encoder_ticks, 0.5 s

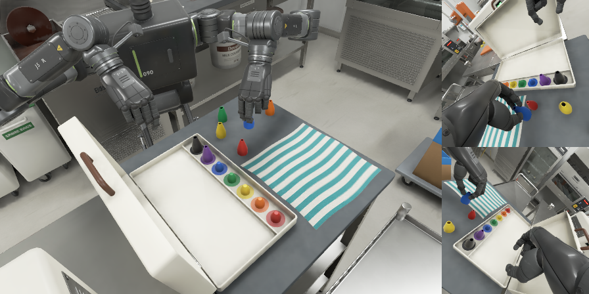R joints 108 39 -65 111 81 -91 46, 471 -96 1080, 0 0 -100, 90 43 0, 21, tips 15 22 124, 15 72 125, 6 43 74, -10 40 66, -21 39 59. L joints 102 52 -71 109 89 -76 19, 493 161 1019, -1 0 -100, -77 63 1, 10, tips 15 -32 124, 24 -56 126, 6 -58 126, -10 -41 58, -22 -41 52. Torso joints 209. Base. Camera 1027 -93 1508, -67 21 -72, 37 92 -8
3273,2489,1306,3306,2975,1010,2571,21,15,22,124,15,72,125,6,43,74,-10,40,66,-21,39,59,3206,2642,1242,3287,3060,1186,2267,10,15,-32,124,24,-56,126,6,-58,126,-10,-41,58,-22,-41,52,209,0,0,2048

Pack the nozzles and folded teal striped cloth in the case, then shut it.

3273,2490,1306,3308,2975,1010,2573,21,14,22,124,15,73,126,6,43,74,-10,40,65,-21,39,60,3222,2429,1202,3142,2994,1206,2305,0,16,-44,121,23,-50,123,6,-51,123,-11,-44,55,-21,-41,52,209,0,0,2048
